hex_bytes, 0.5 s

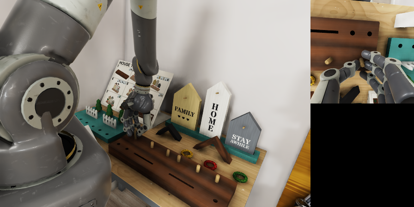R -47 417 709, -8 100 0, -79 -7 61, 7, tips 0 -17 176, 30 7 177, 0 14 178, -30 4 177. Base. Camera 492, 3 38 93, 100 -8 0

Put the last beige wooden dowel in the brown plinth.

7F87FB865800800800FFF80080080080080080080081480D800800800800800800
